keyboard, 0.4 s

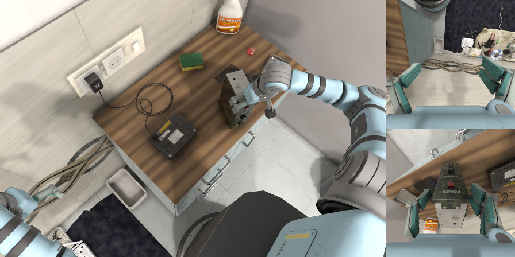R 214 765 428, -8 97 23, -94 0 -34, 84. L -340 679 53, 0 100 0, -59 0 -81, 120. Camera 952, 4 92 39, 100 -4 0

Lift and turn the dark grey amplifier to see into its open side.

R> f4
